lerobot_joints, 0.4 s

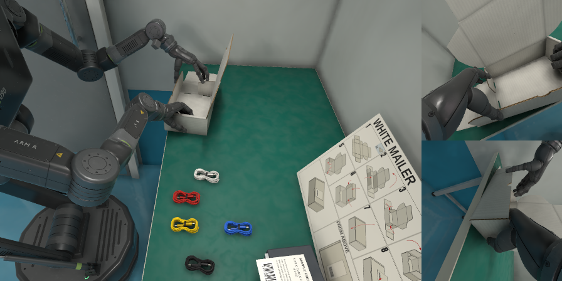R joints 68 14 -93 89 22 -48 16, 518 80 821, 55 -13 -82, 32 95 6, 3, tips 11 36 124, 21 53 123, 4 55 124, -12 57 120, -28 58 109. L joints 30 25 1 92 42 -79 -4, 550 295 875, 6 -21 -98, -98 18 -10, 96, tips 11 2 125, 21 -106 124, 7 -123 119, -13 -107 121, -28 -104 102. Torso joints 291. Base. Camera 488 -680 1533, 12 69 -71, 99 -13 4
{"right_j1.pos": 67.5, "right_j2.pos": 13.8, "right_j3.pos": -92.6, "right_j4.pos": 89.0, "right_j5.pos": 21.8, "right_j6.pos": -47.8, "right_j7.pos": 16.0, "right_grip.pos": 3, "right_thumb_x.pos": 11.4, "right_thumb_y.pos": 36.0, "right_thumb_z.pos": 123.5, "right_index_x.pos": 21.2, "right_index_y.pos": 53.4, "right_index_z.pos": 122.7, "right_middle_x.pos": 4.4, "right_middle_y.pos": 55.1, "right_middle_z.pos": 123.5, "right_ring_x.pos": -12.5, "right_ring_y.pos": 56.7, "right_ring_z.pos": 120.5, "right_little_x.pos": -27.5, "right_little_y.pos": 57.9, "right_little_z.pos": 108.8, "left_j1.pos": 29.6, "left_j2.pos": 25.0, "left_j3.pos": 1.1, "left_j4.pos": 92.0, "left_j5.pos": 41.5, "left_j6.pos": -79.1, "left_j7.pos": -4.4, "left_grip.pos": 100, "left_thumb_x.pos": 11.4, "left_thumb_y.pos": 1.9, "left_thumb_z.pos": 125.4, "left_index_x.pos": 21.3, "left_index_y.pos": -106.0, "left_index_z.pos": 124.1, "left_middle_x.pos": 7.3, "left_middle_y.pos": -123.1, "left_middle_z.pos": 119.1, "left_ring_x.pos": -12.6, "left_ring_y.pos": -107.0, "left_ring_z.pos": 121.4, "left_little_x.pos": -28.2, "left_little_y.pos": -104.4, "left_little_z.pos": 102.2, "t1.pos": 290.8, "forward.pos": 0.0, "left.pos": 0.0, "turn_left.pos": 0.0}

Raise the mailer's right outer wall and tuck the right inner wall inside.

{"right_j1.pos": 67.1, "right_j2.pos": 14.1, "right_j3.pos": -92.2, "right_j4.pos": 90.1, "right_j5.pos": 20.5, "right_j6.pos": -48.4, "right_j7.pos": 16.3, "right_grip.pos": 0, "right_thumb_x.pos": 20.0, "right_thumb_y.pos": 73.7, "right_thumb_z.pos": 103.6, "right_index_x.pos": 20.2, "right_index_y.pos": 41.5, "right_index_z.pos": 117.2, "right_middle_x.pos": 4.7, "right_middle_y.pos": 48.2, "right_middle_z.pos": 120.3, "right_ring_x.pos": -12.1, "right_ring_y.pos": 53.4, "right_ring_z.pos": 119.2, "right_little_x.pos": -26.3, "right_little_y.pos": 56.8, "right_little_z.pos": 108.3, "left_j1.pos": 29.5, "left_j2.pos": 25.2, "left_j3.pos": 1.3, "left_j4.pos": 92.6, "left_j5.pos": 41.7, "left_j6.pos": -79.6, "left_j7.pos": -4.0, "left_grip.pos": 87, "left_thumb_x.pos": 13.7, "left_thumb_y.pos": -7.2, "left_thumb_z.pos": 126.9, "left_index_x.pos": 21.5, "left_index_y.pos": -105.8, "left_index_z.pos": 123.8, "left_middle_x.pos": 3.7, "left_middle_y.pos": -106.4, "left_middle_z.pos": 125.0, "left_ring_x.pos": -12.5, "left_ring_y.pos": -107.0, "left_ring_z.pos": 121.4, "left_little_x.pos": -28.1, "left_little_y.pos": -104.4, "left_little_z.pos": 102.3, "t1.pos": 289.9, "forward.pos": 0.5, "left.pos": 0.5, "turn_left.pos": 0.0}
